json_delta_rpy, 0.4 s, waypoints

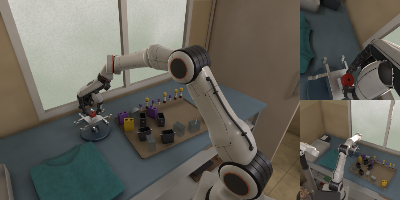R 781 -96 132, 1 -3 -100, 87 49 0, 14, tips 15 42 176, 23 91 178, 9 63 98, -14 58 88, -31 58 80. Base. Camera 121 467 709, 42 -74 -52, -87 -50 1

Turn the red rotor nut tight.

{"arm": {"position": {"x": 0.1, "y": -0.1, "z": 0.7}, "rotation": {"roll": 0.0, "pitch": 0.0, "yaw": -0.6}, "grip": 0.16, "thumb": {"thumb_x": 7.0, "thumb_y": -6.0, "thumb_z": 0.0}, "index": {"index_x": -1.0, "index_y": 6.0, "index_z": 0.0}, "middle": {"middle_x": 0.0, "middle_y": -0.1, "middle_z": -0.8}, "little": {"little_x": 0.3, "little_y": 0.0, "little_z": 0.1}}, "base": {"forward": 0.1, "left": 0.0, "turn_left": 0.0}}
